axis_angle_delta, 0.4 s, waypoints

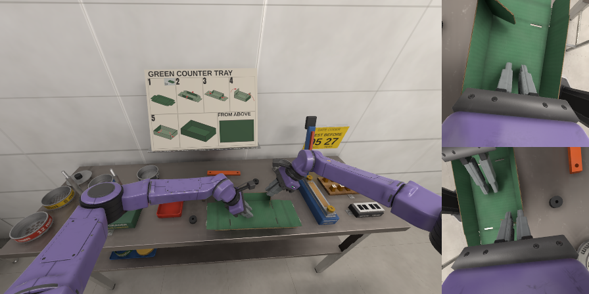R 573 -144 76, -6 51 -86, 99 17 3, 12. L 498 -57 19, 10 -56 -82, -99 -17 0, 18. Base. Camera 133 12 628, 79 10 -60, 13 -99 0

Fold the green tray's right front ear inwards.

right position: -6.2 -4.1 2.4; rotation: -0.78 0.63 -0.05 1.6; gripper: 0.9
left position: 0.1 0.0 -1.1; rotation: 0.85 0.50 0.17 0.6; gripper: 1.8
base: 0.0 0.0 0.0
